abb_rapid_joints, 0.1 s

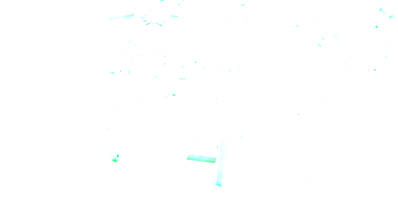R joints 112 27 -90 96 -69 98 -110, 431 -90 179, 0 0 -100, 0 -100 0, 128. L joints 102 70 -82 123 104 -104 -147, 354 303 128, 0 0 -100, 37 93 0, 20. Torso joints 297. Base. Camera -231 837 403, 73 -58 -36, -62 -79 1
T_ROB_R: MoveAbsJ [112.3,26.6,-90.0,95.5,-69.0,97.8,-109.6], vmax, fine, tool0;
T_ROB_R: g_MoveTo 128.0;
T_ROB_L: MoveAbsJ [102.1,70.5,-82.0,122.7,104.2,-104.0,-147.5], vmax, fine, tool0;
T_ROB_L: g_MoveTo 20.2;
Set_torso [296.8];
Set_base [0.0,0.0,0.0];

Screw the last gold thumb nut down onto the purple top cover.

T_ROB_L: MoveAbsJ [101.8,70.6,-81.8,122.8,104.0,-103.9,-150.1], vmax, fine, tool0;
T_ROB_L: g_MoveTo 35.2;
Set_base [-0.1,0.0,0.0];
